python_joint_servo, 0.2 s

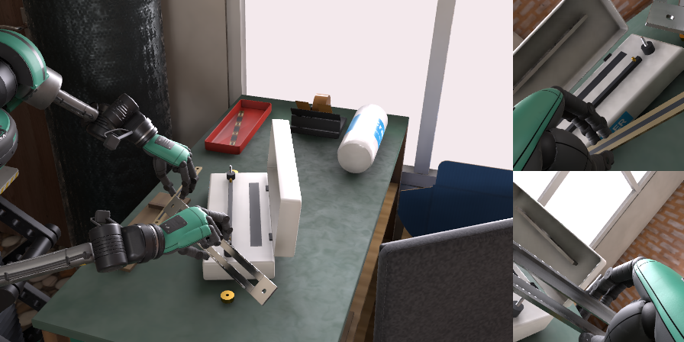R joints 58 59 -47 91 113 -30 -44, 644 -205 162, 45 42 -79, 57 54 61, 34, tips 15 21 124, 24 70 125, 7 70 126, -10 43 56, -22 42 51. L joints 49 26 -45 120 18 -95 48, 509 50 104, 12 -2 -99, -99 10 -12, 11, tips 15 -34 124, 24 -59 125, 6 -60 125, -10 -43 55, -22 -42 51. Torso joints 221. Base. Camera 854 -1092 847, -12 85 -50, 99 14 -1
right.servo_j([1.017, 1.023, -0.819, 1.585, 1.964, -0.518, -0.763])
right.gripper.move(0.034)
right.move_thumb(0.015, 0.021, 0.124)
right.move_index(0.024, 0.070, 0.125)
right.move_middle(0.007, 0.070, 0.126)
right.move_ring(-0.010, 0.043, 0.056)
right.move_little(-0.022, 0.042, 0.051)
left.servo_j([0.853, 0.451, -0.787, 2.100, 0.314, -1.662, 0.834])
left.gripper.move(0.011)
left.move_thumb(0.015, -0.034, 0.124)
left.move_index(0.024, -0.059, 0.125)
left.move_middle(0.006, -0.060, 0.125)
left.move_ring(-0.010, -0.043, 0.055)
left.move_little(-0.022, -0.042, 0.051)
torso.move(0.221)
base.move(0.000, 0.000, 0.000)

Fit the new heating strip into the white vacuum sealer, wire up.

right.servo_j([1.017, 1.025, -0.819, 1.588, 1.964, -0.517, -0.762])
right.gripper.move(0.019)
right.move_thumb(0.019, 0.057, 0.111)
right.move_index(0.022, 0.052, 0.120)
right.move_middle(0.005, 0.055, 0.120)
right.move_ring(-0.010, 0.044, 0.056)
left.servo_j([0.971, 0.353, -0.768, 1.883, 0.288, -1.690, 0.846])
left.gripper.move(0.000)
left.move_thumb(0.017, -0.055, 0.117)
left.move_index(0.022, -0.047, 0.122)
left.move_middle(0.005, -0.050, 0.120)
left.move_ring(-0.010, -0.044, 0.055)
